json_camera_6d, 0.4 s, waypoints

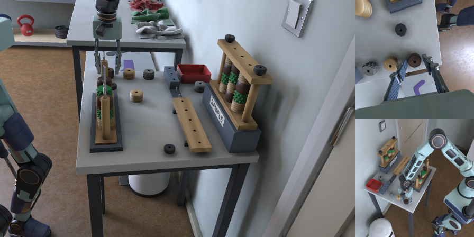R -259 -189 1110, -11 81 57, -97 3 -23, 51. Camera 541, 11 -82 -57
{"arm": {"position": [-0.259, -0.189, 1.110], "rotation": [0.208, 0.579, -0.788, -0.972, 0.029, -0.235], "gripper": 0.051}}

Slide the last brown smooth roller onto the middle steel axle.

{"arm": {"position": [-0.259, -0.188, 1.110], "rotation": [0.208, 0.573, -0.793, -0.972, 0.032, -0.232], "gripper": 0.030}}
